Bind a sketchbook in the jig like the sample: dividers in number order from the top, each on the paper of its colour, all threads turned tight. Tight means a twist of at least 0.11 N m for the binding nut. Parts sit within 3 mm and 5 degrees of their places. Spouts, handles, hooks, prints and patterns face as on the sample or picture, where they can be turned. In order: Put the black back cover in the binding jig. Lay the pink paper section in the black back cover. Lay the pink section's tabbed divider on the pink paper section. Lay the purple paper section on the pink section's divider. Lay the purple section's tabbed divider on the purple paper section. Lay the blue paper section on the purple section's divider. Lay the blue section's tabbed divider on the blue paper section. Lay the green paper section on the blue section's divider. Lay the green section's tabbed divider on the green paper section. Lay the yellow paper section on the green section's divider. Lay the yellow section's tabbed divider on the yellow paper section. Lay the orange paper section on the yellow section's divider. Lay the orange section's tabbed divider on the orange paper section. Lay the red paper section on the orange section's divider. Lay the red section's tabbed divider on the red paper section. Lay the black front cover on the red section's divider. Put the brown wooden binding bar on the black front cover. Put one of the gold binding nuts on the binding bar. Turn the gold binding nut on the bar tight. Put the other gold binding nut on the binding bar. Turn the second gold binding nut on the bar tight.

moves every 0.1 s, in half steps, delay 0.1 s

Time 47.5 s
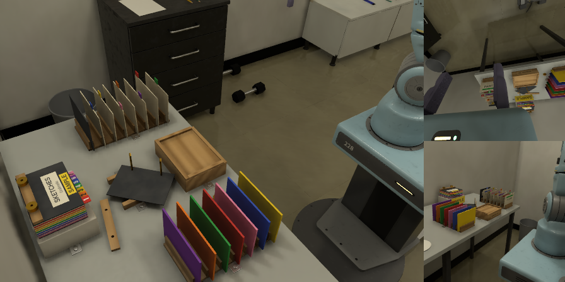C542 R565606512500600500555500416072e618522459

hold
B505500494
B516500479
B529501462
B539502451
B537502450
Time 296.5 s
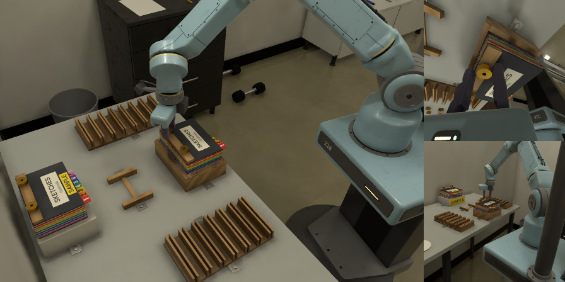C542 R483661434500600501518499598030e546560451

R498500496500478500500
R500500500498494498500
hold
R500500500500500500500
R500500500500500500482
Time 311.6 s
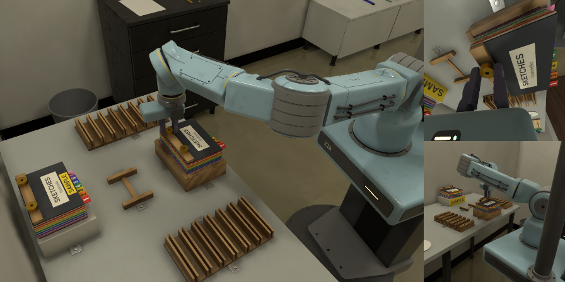C542 R485661430499600499591501542026e546598378

hold
R500500500500498500500
R502500504500484500500
R504500508500466500500
R500498510500444500500
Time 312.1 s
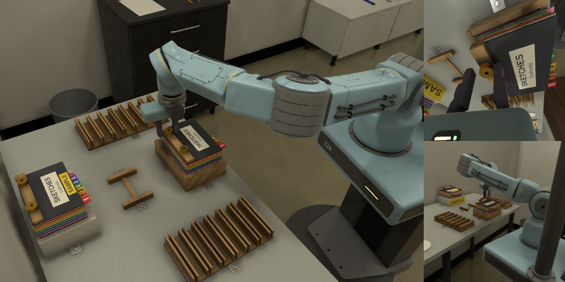C542 R485661430499600499587501549031e546596379

R496498508500424500500
R492500506500406500500e496464524
R488500506500394500500
R486500506500390500500
R486500502500390500500
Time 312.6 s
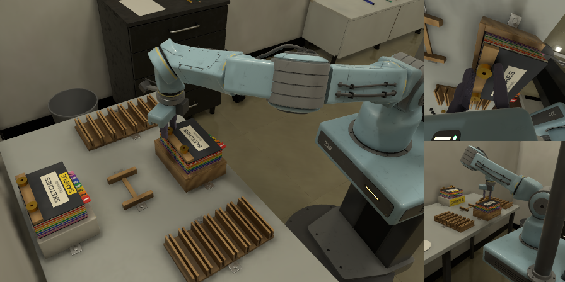C542 R483661432499600499521501598031e544585386

R486500498500390500500
R486498496500388500500
R488498492500388500500
R490500490500390500500
R492500488500390500500e500474530
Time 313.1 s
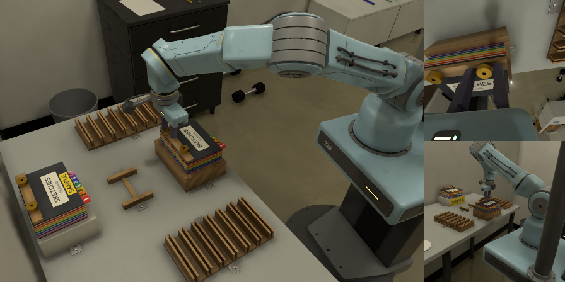C542 R480661432499600500425500566031e544574397

R496500488500392498500
R498500486500390498500
R500500488500388500500
R504500486500390500500
R506500486500390500500
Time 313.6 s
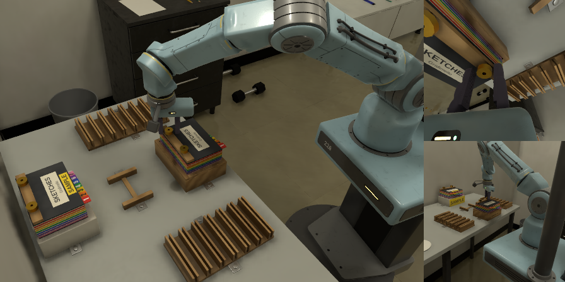C542 R479661428499600500405499468031e545567406

R508500490500390500500
R512500492500390500500
R514500494500390500500
R514500496500390500500e506480534
R514498500500392500500
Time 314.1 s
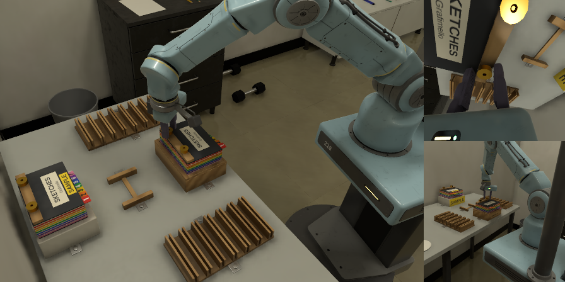C542 R482661427499600500482500402031e546560416

R514500502500390500500
R512500506500390500500
R510500508500392500500
R508500508500402500500
R506500510500414500500
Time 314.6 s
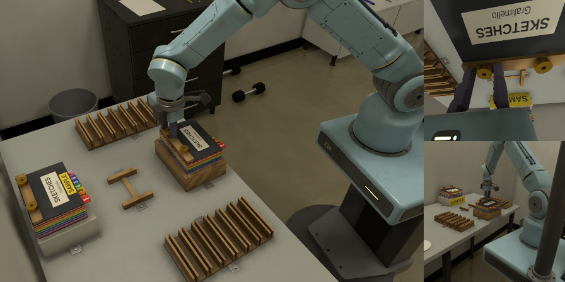C542 R485661428500600500575500434031e547557429

R500500508500434500500
R498500506500456500500
R498500504500478500500
hold
hold
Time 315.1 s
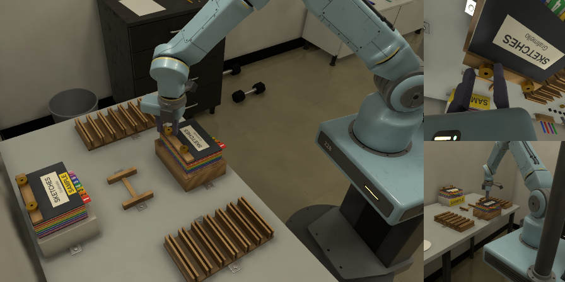C542 R485661430500600500597500474031e547556434

hold
R500500500500500500481
hold
hold
hold
hold
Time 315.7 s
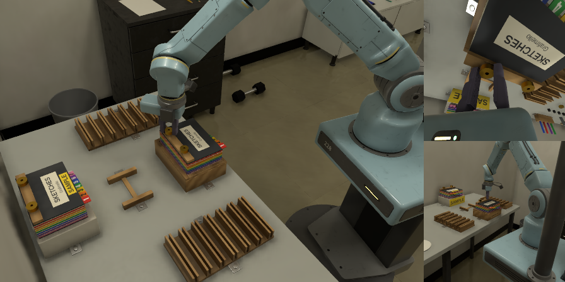C542 R485661430500600500597500474021e547557434

hold
R500502498500510500500
R500502496500526500500
R498502496500546500500
R498502494500566500500
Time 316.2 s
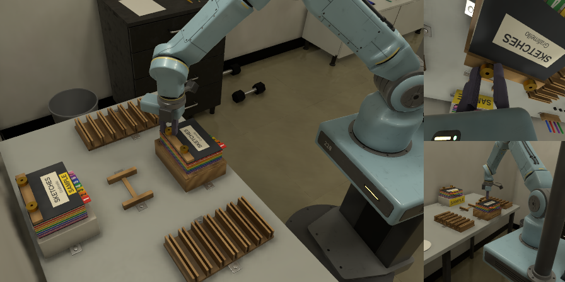C542 R485661429500600500592500461021e547557431

R496502494500586500500
R494502494500600500500
R492502494500608500500e498512448
R490502496500612500500
R490502498500612500500
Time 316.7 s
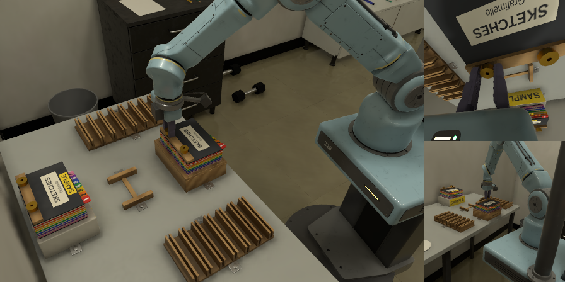C542 R483661428499600500528500404021e546559420

R490502500500612500500
R490502502500612500500
R492502504500612500500
R494502506500610500500
R494502508500612500500
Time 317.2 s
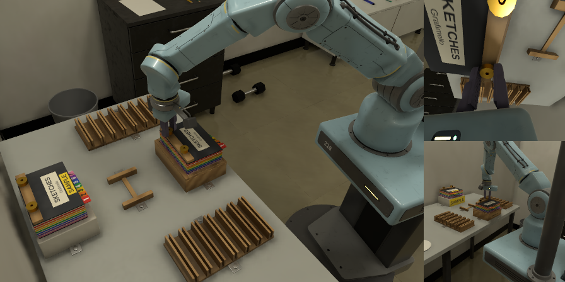C542 R481660428499600500430500429021e546565408

R496502510500612500500
R498502510500610500500
R500502510500610500500
R504502510500612500500e498534458
R506502508500610500500e498536458
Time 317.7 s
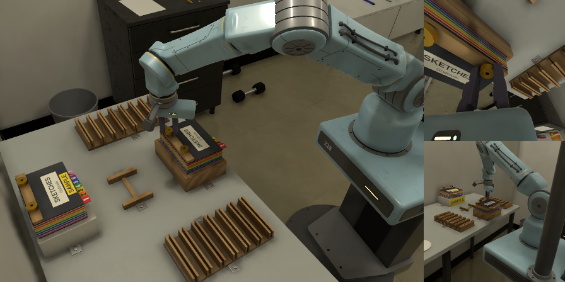C542 R480660430500600500404500527021e545573398

R506502508500608500500
R508502506500612500500
R510502504500612500500
R510502502500610500500
R512502500500612500500
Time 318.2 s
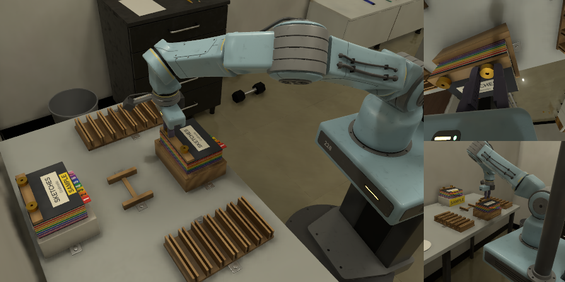C542 R482661432499600499476501597021e545582388

R510502498500594500500
R498500500500484500500
R496500500500450500500
hold
hold
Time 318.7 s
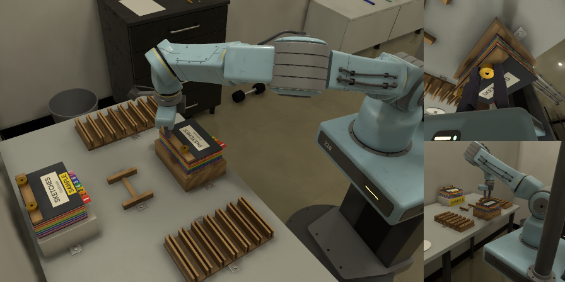C542 R482661431499600499502501600020e545583387

hold
R504500502500514498500
R506500502502532498500
R504500500502540500500
R504500500500538500500
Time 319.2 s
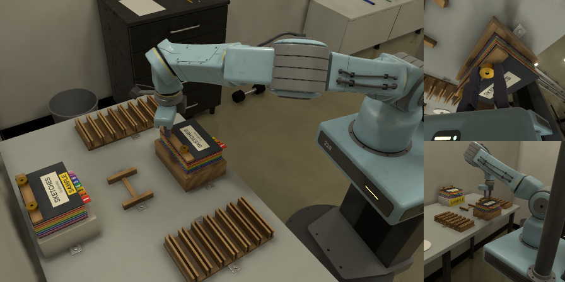C542 R483661432500600500517501599020e545586385

R502500500500524500500
hold
hold
R500500500500502500513
hold
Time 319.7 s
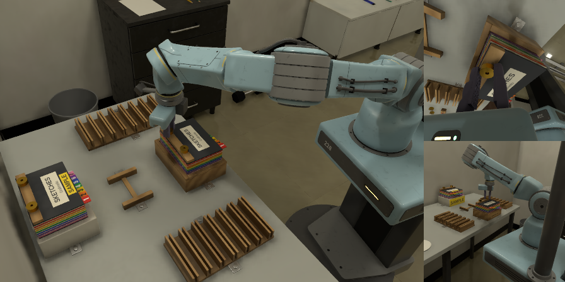C542 R483661432500600499530501595020e545587384

hold
hold
hold
R500498500
R502494502
R502480504
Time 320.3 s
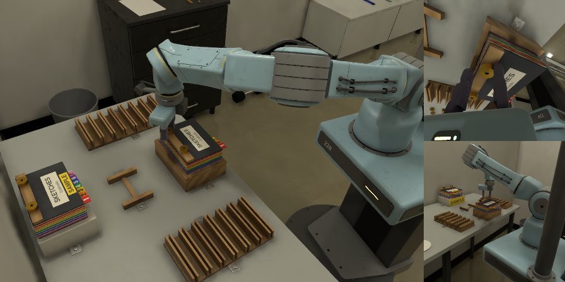C542 R483660432500600499531501595034e545586384

R504468504
R510456494
R522450480
R536448462
R550452448
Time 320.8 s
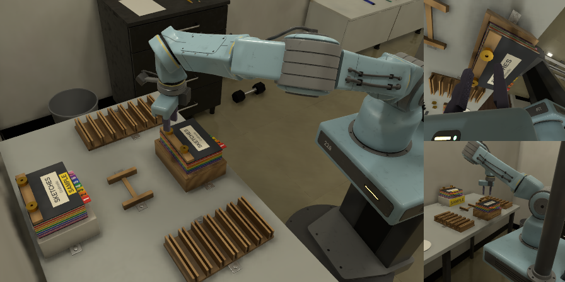C542 R487650429499600499531501595034e552577381

R556456440e564466448
R558458438
R558458436
R560458436
R556460440
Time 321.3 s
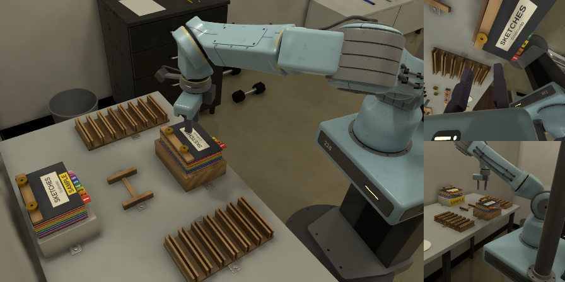C542 R503637413499600499531501595034e571567368

R550464446
R536474462
R522484476
R510492488
hold
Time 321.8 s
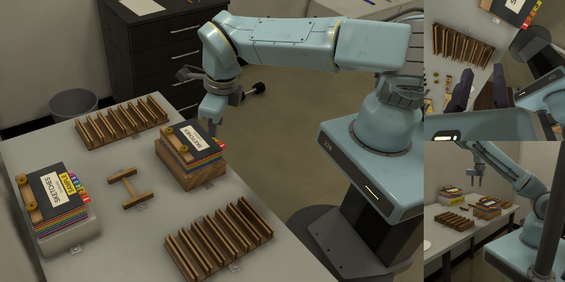C542 R513630402499600499531501595034e583563364

hold
hold
hold
hold
hold
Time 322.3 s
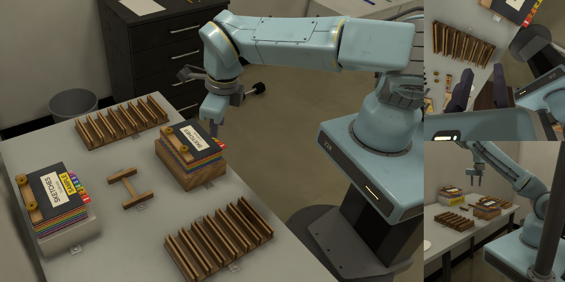C542 R514630402500600499531501595034e583563363

hold
hold
hold
hold
hold
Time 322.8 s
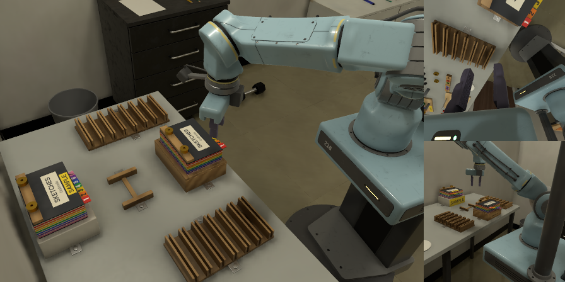C542 R514630402500600499531501595034e583563363

done
